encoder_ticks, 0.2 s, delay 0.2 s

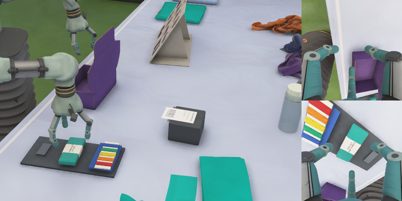R joints 112 73 -118 97 -115 98 3, 437 -484 891, 0 0 -100, -98 19 0, 99, tips 0 -57 147, 50 29 147, -50 29 146. L joints 100 34 -97 123 -126 101 67, 442 121 925, 18 0 -98, 97 17 17, 70, tips 0 43 145, 37 -22 146, -37 -21 145. Torso joints 307. Base. Camera 595 -1567 1656, 8 86 -51, 100 -8 3
3318,2882,705,3157,737,3168,2083,99,0,-57,147,50,29,147,-50,29,146,3184,2438,947,3446,618,3203,2813,70,0,43,145,37,-22,146,-37,-21,145,307,0,0,2048

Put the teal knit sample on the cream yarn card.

3264,2883,708,3157,743,3107,2113,99,0,-58,147,51,29,147,-50,29,146,3184,2438,947,3446,618,3203,2814,70,0,43,145,37,-22,145,-37,-21,145,307,0,0,2048
